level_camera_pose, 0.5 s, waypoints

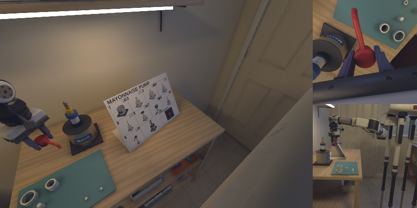R -423 417 273, 3 100 -1, -26 0 -96, 40. Base. Camera 637, 0 65 76, 100 0 0
R394604318503600499474500404040 B500500500

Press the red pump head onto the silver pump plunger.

R398586347504600497425501434030
